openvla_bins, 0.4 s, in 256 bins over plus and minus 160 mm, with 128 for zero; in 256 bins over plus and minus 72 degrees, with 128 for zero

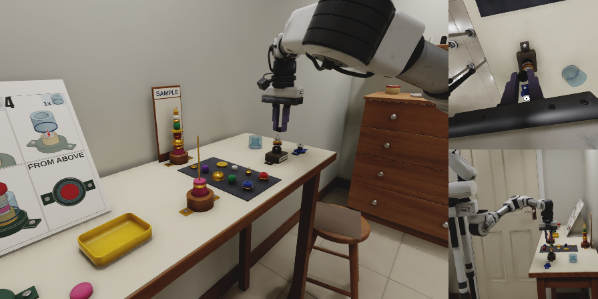R 171 -69 751, 0 95 33, -78 -20 59, 17. Camera 291, 0 -95 -32

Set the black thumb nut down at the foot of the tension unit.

133 142 101 128 178 145 26
